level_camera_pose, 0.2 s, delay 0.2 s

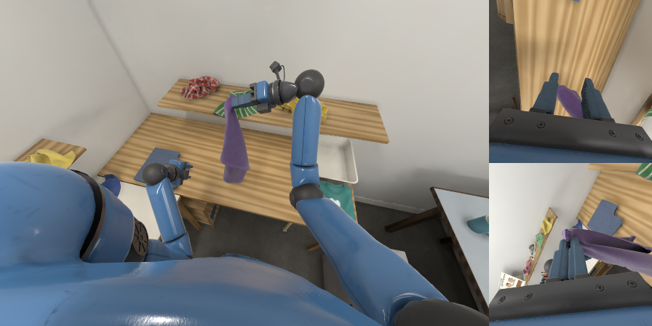R -27 332 472, -88 41 25, 48 72 51, 5. L -260 647 405, 15 82 56, 20 -57 80, 38. Base. Camera 1716, 0 82 57, 100 0 0
R493583368412541525548572551005 L435662351515582556520443580038 B500500500

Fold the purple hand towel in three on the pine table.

R493583368412541525548571551005
